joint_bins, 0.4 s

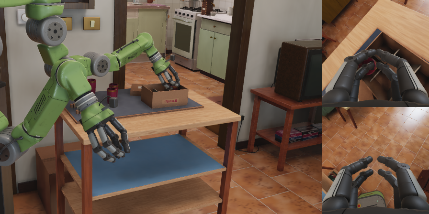R joints -3 -12 43 117 46 -140 154, 512 -208 143, 62 -11 -78, -20 -98 -2, 10, tips 18 -13 147, 18 13 146, -18 13 146, -18 -13 146. L joints 62 22 54 33 62 -103 52, 483 693 92, 61 8 -79, -13 -97 -21, 0, tips 18 7 146, 18 -6 146, -18 -7 147, -18 8 147. Torso joints 624. Base. Camera 824 -1128 618, -20 92 -33, 97 23 6

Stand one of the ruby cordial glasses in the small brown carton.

128 128 128 128 128 128 128 20 128 128 128 128 128 128 128 128 128 128 128 128 128 128 128 128 128 128 128 10 128 133 129 128 122 129 128 121 130 128 134 129 128 128 128 128
